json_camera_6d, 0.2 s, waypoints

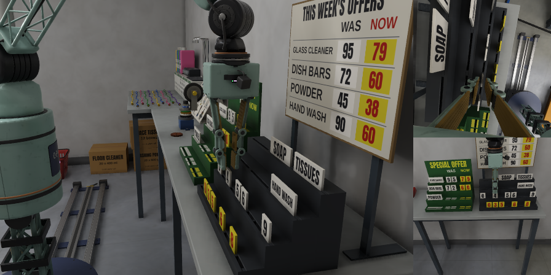R 56 55 852, 0 96 26, -98 5 -20, 20. Camera 1245, 0 -96 -26
{"arm": {"position": [0.056, 0.055, 0.852], "rotation": [0.209, 0.259, -0.943, -0.978, 0.054, -0.202], "gripper": 0.020}}

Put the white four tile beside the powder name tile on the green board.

{"arm": {"position": [0.057, 0.074, 0.857], "rotation": [0.210, 0.253, -0.944, -0.978, 0.060, -0.202], "gripper": 0.020}}
